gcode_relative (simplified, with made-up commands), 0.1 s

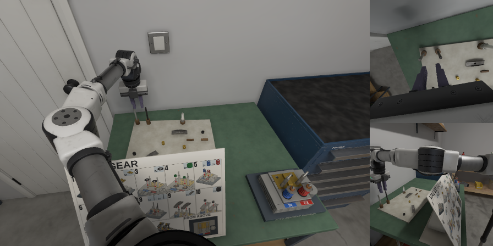R 911 116 146, 6 0 -100, 0 -100 0, 23. Base. Camera 251 -11 658, 71 -10 -70, -13 -99 0

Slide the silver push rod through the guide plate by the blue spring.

G91 G1 X5.6 Y6.5 Z-0.6
